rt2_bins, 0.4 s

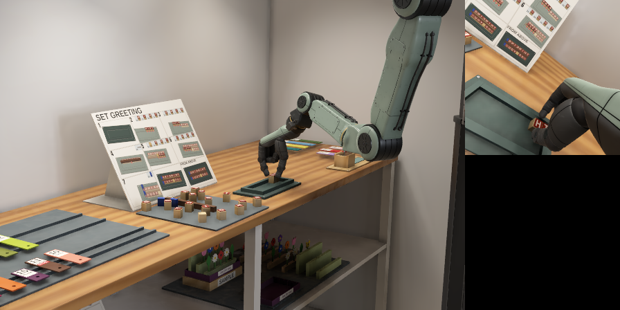R 395 -481 893, 0 0 -100, 78 -62 0, 12, tips 19 35 149, 20 79 150, 8 53 85, -14 48 78. Base. Camera 586 1801 1419, -3 -98 -20, -100 2 1

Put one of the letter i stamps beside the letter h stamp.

0 133 136 144 128 128 118 223 128 127 128 128 129 128 128 127 131 128 128 129 128 128 128
